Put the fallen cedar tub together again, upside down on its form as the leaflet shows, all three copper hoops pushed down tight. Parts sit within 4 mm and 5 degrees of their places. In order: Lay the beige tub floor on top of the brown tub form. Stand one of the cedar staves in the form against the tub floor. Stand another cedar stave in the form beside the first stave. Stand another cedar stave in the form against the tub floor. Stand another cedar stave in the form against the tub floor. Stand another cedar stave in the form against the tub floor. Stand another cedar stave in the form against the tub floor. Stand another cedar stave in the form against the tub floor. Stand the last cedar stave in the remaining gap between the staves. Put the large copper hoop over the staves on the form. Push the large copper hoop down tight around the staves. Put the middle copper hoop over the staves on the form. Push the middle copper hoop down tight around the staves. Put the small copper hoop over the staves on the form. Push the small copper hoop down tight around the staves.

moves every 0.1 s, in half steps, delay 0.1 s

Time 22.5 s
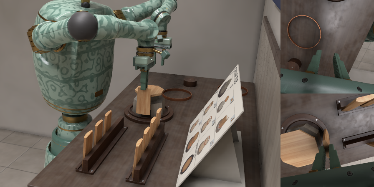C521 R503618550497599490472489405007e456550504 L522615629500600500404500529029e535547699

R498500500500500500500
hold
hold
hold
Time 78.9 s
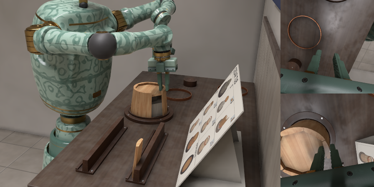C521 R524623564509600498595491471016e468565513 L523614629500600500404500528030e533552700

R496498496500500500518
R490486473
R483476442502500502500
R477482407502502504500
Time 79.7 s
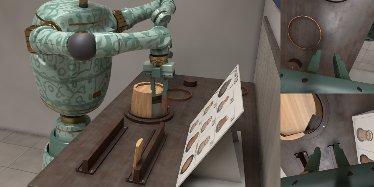C521 R516619531503600500596497471034e451562495 L523614629500600500404500528030e533552700

R470496375501500508500
R470498375501500506500
R470496375501500506500
R469496377499500508500
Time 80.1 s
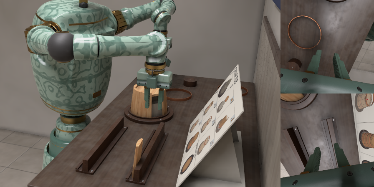C521 R509619503498600502596502471034e439561488 L523614629500600500404500528030e533552700

R471496377499500508500
R472496375501500506500
R472496375501500506500
R473498383499500506500
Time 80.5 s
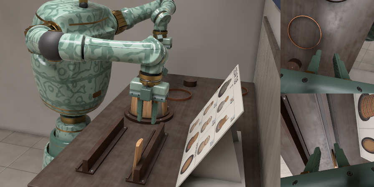C521 R503618475493600504596508472034e436560487 L523614629500600500404500528030e533552700

R478498397497500506500
R483498428497500506500
R490498459
R496498482
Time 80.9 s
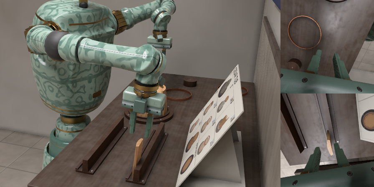C521 R499618458490599504595511472034e440561489 L523614629500600500404500528030e533552700

hold
R502498500500500500500
hold
hold
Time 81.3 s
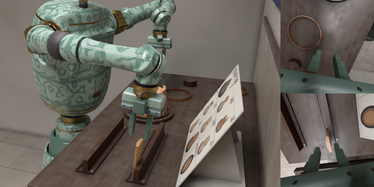C521 R499618457490599504595511472034e441561490 L523614629500600500404500528030e533552700

R498520500
R498536498498500500500
R498528498
R498512500500500500475
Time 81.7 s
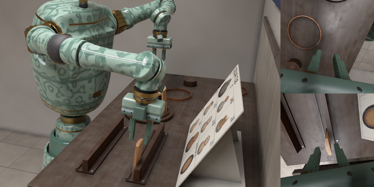C521 R499623457489599503595511472034e440563489 L523614629500600500404500528030e533552700

R500502502
hold
hold
hold
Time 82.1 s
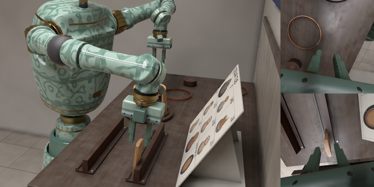C521 R499624457490599504595511472029e441564489 L523614629500600500404500528030e533552700

hold
R498494500
R500466504498496500500
R502438516498488500497
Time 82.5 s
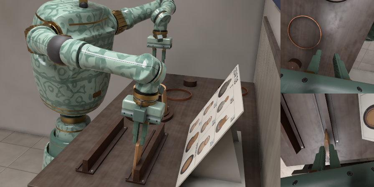C521 R499621457490599503596511473011e440562489 L523614629500600500404500528030e533552700

R509442555500462500506
R517466594502434500500
R522480613502420500500
R521486616502418500500
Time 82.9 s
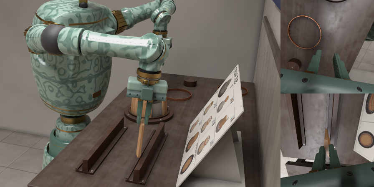C521 R502612474490599498598511515011e437555489 L523614629500600500404500528030e533552700

R523490619502416500500
R525494619502414500500
R525496621502414500500
R525498621502416500500
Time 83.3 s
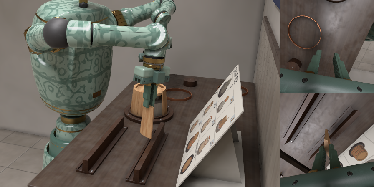C521 R508611501493599492568511572011e440551491 L523614629500600500404500528030e533552700

R525498619500416500500
R525498621500414500500
R525500621502416500500
R525502621502416500500
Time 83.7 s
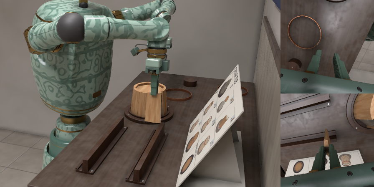C521 R513610527498599489511511599011e450548499 L523614629500600500404500528030e533552700

R523508619502418500500
R520518612502424500500
R514534584502446500500
R505546549500470500500
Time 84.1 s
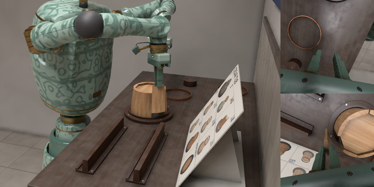C521 R517615550503599490458510590011e461549508 L523614629500600500404500528030e533552700

R500532520500486500500
R499510506
hold
hold
R495504506502500500500
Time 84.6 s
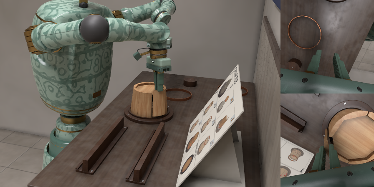C521 R517619553504599491452510587011e462552509 L523614629500600500404500528030e533552700

R493508511504500500500
R493512511
R495514506498500498500 L502502498
R498512502 L522512484
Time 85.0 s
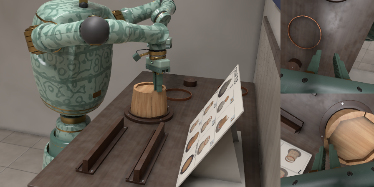C521 R516621554504600492452509588011e463553509 L523614629500600500404500528030e533553700

R498508502498500500510 L545524468502500502500
R500504500500500500505 L569536450502500504500
R500500498500504500500 L586544438500500504500
R498482498500518502500 L593548432500500504500
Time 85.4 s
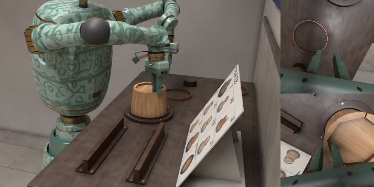C521 R516623555504600491453510588016e463554509 L534621621497600501404497528030e539555689

R494466497499534506540 L595548431500500504500e529518422
R490466495501554508540 L597546431500500502500
R487474493503568510540 L597544431500500502500
R487480491503574512529 L597542429500500502500
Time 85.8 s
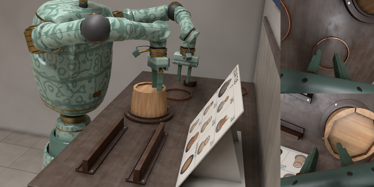C521 R515617554497600491483508598069e463551510 L555632606493600503404493529030e545561670

R487484489505574511500 L597534431500500502500
R485488489507576511500 L582526441
R485492487507576511500 L560518455
R485496487509574509500 L532506475498500498500
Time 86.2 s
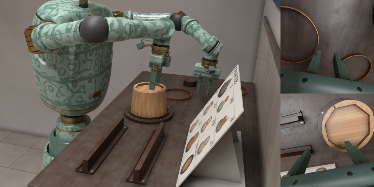C521 R512614551485599501539505592085e461554507 L574639592490599503405489528030e545569650

R485498485509574507500 L511500493
R487502485510574505500
R489504487512574503500
R491508487512576501500
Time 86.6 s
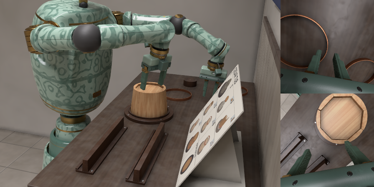C521 R510614548486597517583502556085e454560499 L577640590491600503405490529030e545569649

R493512487512574501500
R495512489512564501500
R497510494508552499500
R498506496504530498500
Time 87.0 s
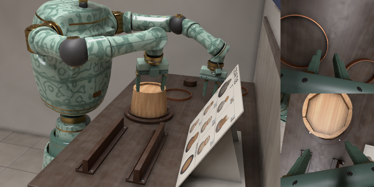C521 R508616545496596529599500512085e448567493 L577640590491600503405490528030e545569649

R498502500
hold
hold
L498522504
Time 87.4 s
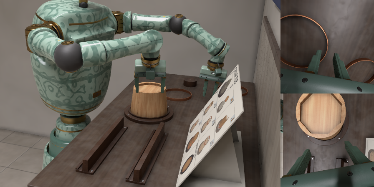C521 R508617545501595531600500498085e445569491 L577640590491600503405490528030e545569649

L495542506
L495544506
L498534504
L498520502
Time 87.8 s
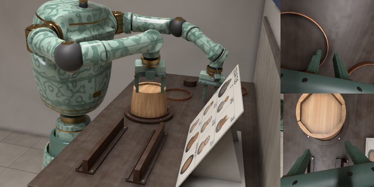C521 R508617545501595531600500499085e445569491 L576648591491600503405490528030e545574649

L498508500500500500470
hold
hold
hold
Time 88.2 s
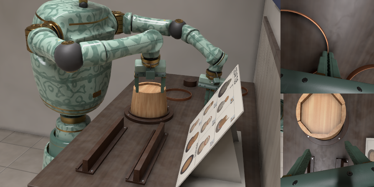C521 R508617545501595531600500499085e445569491 L576650591490599503405490528002e545575649

L498492500e500488504
L490466499e503472508
L476436496e502458516
L445418489e500442524
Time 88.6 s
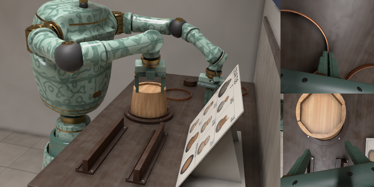C521 R508617545501595531600500499085e445569491 L575645591491600503405490528002e545570651

L413416482
L401418481502500502500
L399418480
L397420480
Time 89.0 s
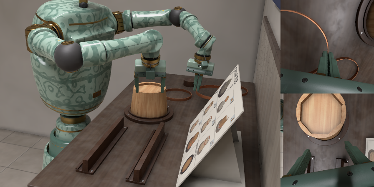C521 R508617545501595531600500499085e445569491 L557627587491600503405491528002e544556654

L393424480
L386444477
L378464474502500502500
L374482474
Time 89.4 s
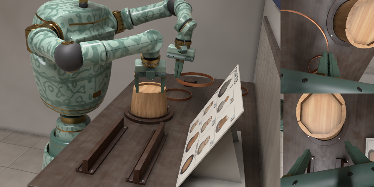C521 R508617545501595531600500499085e445569491 L533613582491600503405490528002e541545650

L372496474
L372504474e474472437
L376512474
L396516478500500500500
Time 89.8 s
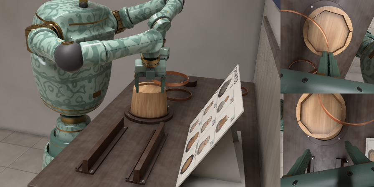C521 R508617545501595531600500499085e445569491 L506613576490599503405490528002e535539637

L423516485
L457510492
hold
hold
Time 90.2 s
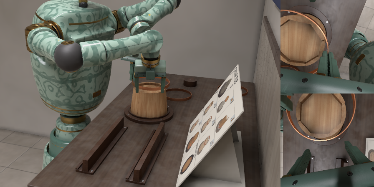C521 R508617545501595531600500499085e445569491 L492616573490599503405490529002e532539630

hold
L498506496502500504500
L497514492503500510500
L501514494504500516500
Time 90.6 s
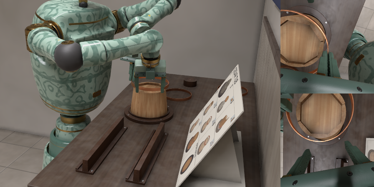C521 R508617545501595531600500499085e445569491 L492617572487599504405487528002e533541630

L504508498506500521500
L504504498506500523500
L504504498506500523500
L504504498506500521500
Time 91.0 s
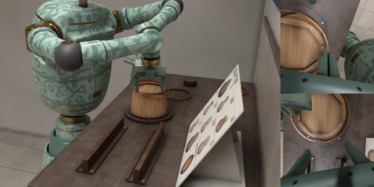C521 R508617545501595531600500499085e445569491 L492619571473596508408472528002e536547631

L504502498504500518500
L502500500503500512500
L500500500501500506512
hold
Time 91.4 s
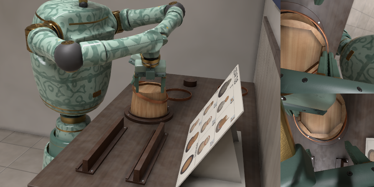C521 R508617545501595531600500499085e445569491 L493620571460591512413458526003e538553631

hold
hold
L502500502
L516488505494502495500
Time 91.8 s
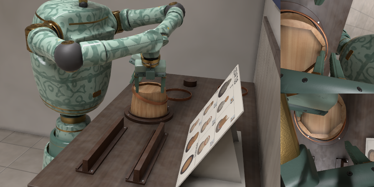C521 R508617545501595531600500499085e445569491 L493620571460591512413458527014e538554632

L535474513487508491540
L559472530475514484540
L578478542466518477540
L586490546458520476531
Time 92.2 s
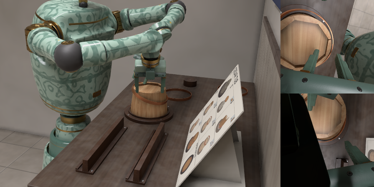C521 R508617545501595531600500499085e445569491 L504615576469595501412471538065e542551646

L580502544458518478500
L563510534465514483500
L544514522477508488500
L521510510488504495500
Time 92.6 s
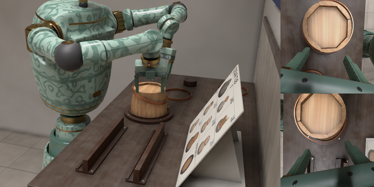C521 R508617545501595531600500499085e445569491 L520616584482596477415497553084e545559669

hold
hold
L498500502
R500500502 L500500502
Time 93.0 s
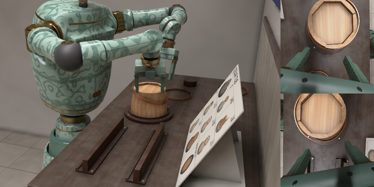C521 R508617545501595531600500499085e445569491 L522617585483595474416500554084e545560670

R501504514
R499510528 L496500498
R501512532 L489510485
R501512530 L484520474
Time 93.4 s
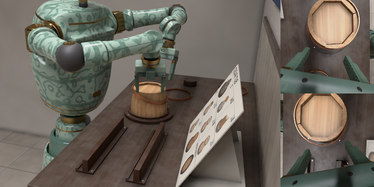C521 R508618549501595531600500499085e447571493 L521617584483595474416500554084e545560668

R500518518 L488526481
R499524506 L495526493
R497522506 L496522498
R497520508 L496520496
